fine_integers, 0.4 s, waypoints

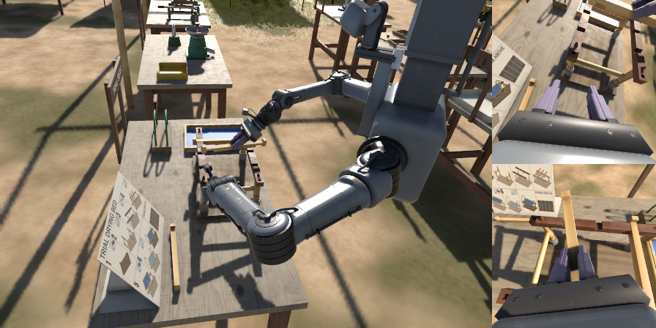R 613 -119 272, 57 49 -66, 72 -68 12, 19. L 555 183 242, 44 -59 -67, -77 -64 6, 52. Base. Camera 87 1052 1079, 30 -76 -58, -91 -41 6
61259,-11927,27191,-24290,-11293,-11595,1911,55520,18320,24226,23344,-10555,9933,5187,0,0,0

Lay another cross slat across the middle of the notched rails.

66353,-15390,24331,-26773,-9519,-11869,10,55528,18345,24240,23343,-10559,9931,5187,7,7,-4
